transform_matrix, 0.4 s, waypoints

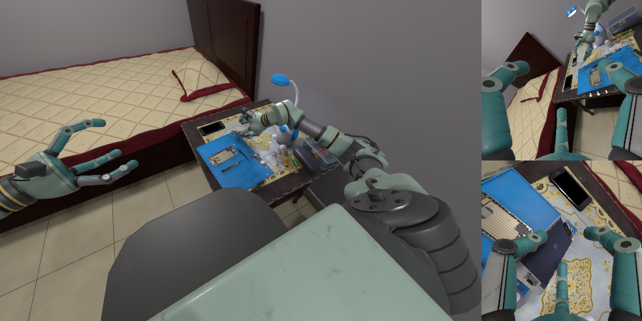R 607 -325 93, 65 34 -68, 41 -91 -6, 63, tips 0 -32 148, 38 21 146, -36 22 148. L 459 102 322, 40 -91 -13, -90 -37 -21, 104, tips 0 64 147, 50 -29 147, -50 -29 147. Camera 91 -36 598, 55 -30 -78, -47 -88 0
right matrix: 0.638 0.408 0.654 0.607 0.234 -0.911 0.340 -0.325 0.734 -0.063 -0.676 0.093; gripper: 0.063; thumb: 0.000 -0.032 0.148; index: 0.038 0.021 0.146; middle: -0.036 0.022 0.148
left matrix: -0.144 -0.904 0.402 0.459 -0.207 -0.369 -0.906 0.102 0.968 -0.213 -0.134 0.322; gripper: 0.104; thumb: 0.000 0.064 0.147; index: 0.050 -0.029 0.147; middle: -0.050 -0.029 0.147

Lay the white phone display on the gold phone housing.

right matrix: 0.731 0.311 0.607 0.591 -0.141 -0.802 0.581 -0.263 0.668 -0.510 -0.543 0.110; gripper: 0.047; thumb: 0.000 -0.028 0.147; index: 0.037 0.021 0.146; middle: -0.033 0.018 0.147
left matrix: -0.171 -0.930 0.324 0.457 -0.268 -0.273 -0.924 0.062 0.948 -0.245 -0.203 0.317; gripper: 0.080; thumb: 0.000 0.051 0.147; index: 0.041 -0.024 0.147; middle: -0.041 -0.023 0.147
